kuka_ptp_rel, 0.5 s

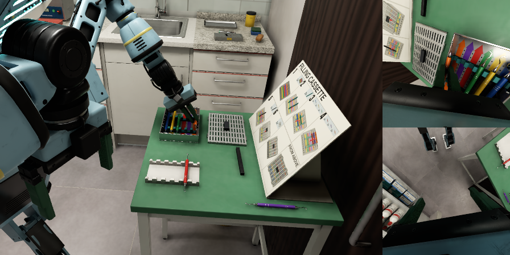R joints 143 11 -74 99 -62 105 -85, 365 9 295, 0 0 -100, 0 100 0, 110. L joints 54 138 -77 131 -138 11 -8, 258 615 54, 49 27 -83, -73 -40 -55, 9. Torso joints 391. Base. Camera 660 -203 629, -37 74 -56, 88 48 5

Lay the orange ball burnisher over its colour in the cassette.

R: PTP_REL {A1 0.05, A2 -0.02, A3 0.02, A4 -0.02, A5 0.02, A6 0.02, A7 0.01}
L: PTP_REL {A1 -0.24, A2 0.06, A3 -0.62, A4 -0.70, A5 -0.72, A6 -2.12, A7 -1.31}
L: GRIP(0.0)
